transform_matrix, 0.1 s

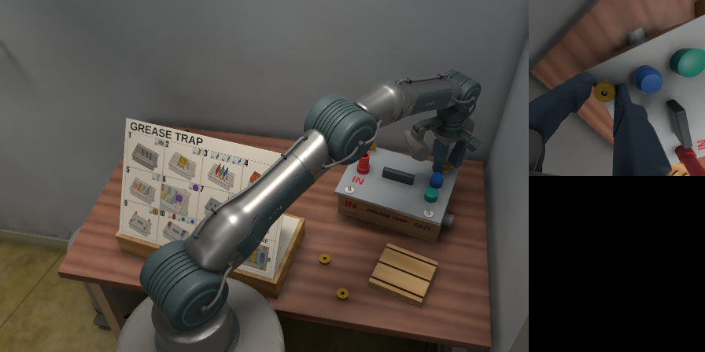R 358 -669 137, 0 0 -100, -20 98 0, 35. Base. Camera -573 -78 1197, 69 -10 -72, -20 -98 -6
matrix: -0.980 -0.200 0.004 0.358 -0.200 0.980 0.001 -0.669 -0.004 0.000 -1.000 0.137; gripper: 0.035
base: 0.000 0.000 0.000

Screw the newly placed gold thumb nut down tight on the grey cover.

matrix: -0.771 -0.637 0.002 0.350 -0.637 0.771 0.003 -0.674 -0.004 0.001 -1.000 0.137; gripper: 0.023
